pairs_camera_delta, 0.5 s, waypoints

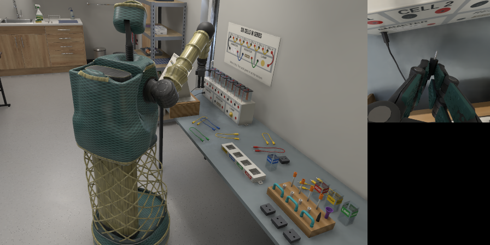R 142 -309 2337, -2 89 46, -6 46 -89, 12. Base. Camera 957, 5 -88 -46

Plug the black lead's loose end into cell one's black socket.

position x=-25 y=-44 z=+86 rotation rx=+1.6 ry=-20.3 rz=-10.6 grip=-12 | base forward=+0 left=+0 turn_left=+0.0
